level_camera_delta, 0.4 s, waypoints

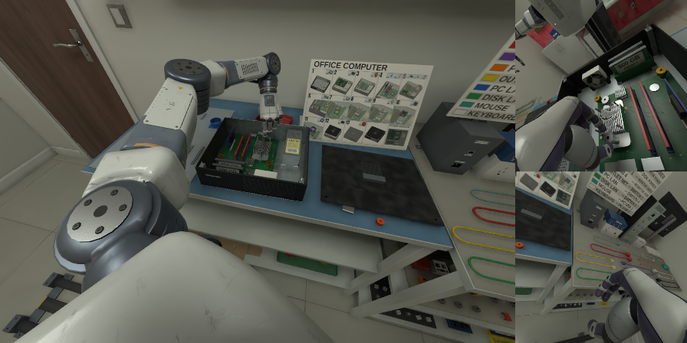R 453 321 -6, 0 100 0, 71 0 70, 37, tips 15 20 124, 24 73 125, 6 73 125, -10 40 66, -22 39 60. L 28 431 585, 0 100 0, -10 0 99, 10, tips 16 -29 124, 16 -63 125, 6 -45 63, -10 -42 56, -22 -42 51. Base. Head 45 48. Camera 508, 0 74 67, 100 0 0

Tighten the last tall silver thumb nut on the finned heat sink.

R499500500500500500501t500500500i500500500m500500500r500500499l500500500 L499500501500384500503t499502501i499497500m500501506r500501506l500502505 B500500500 E499500
